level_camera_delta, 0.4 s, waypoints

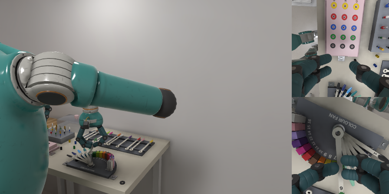R -205 408 841, 1 100 -2, -100 1 -5, 2, tips 0 -11 130, 12 9 131, -12 9 131. L -439 331 915, -1 100 1, 42 0 91, 29, tips 0 24 146, 12 -22 147, -12 -22 147. Base. Camera 474, 0 23 97, 100 -1 0

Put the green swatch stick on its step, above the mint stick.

R500502500498499500498t500505497i500497498m500496498 L500500500t500501499i500500500m500500500
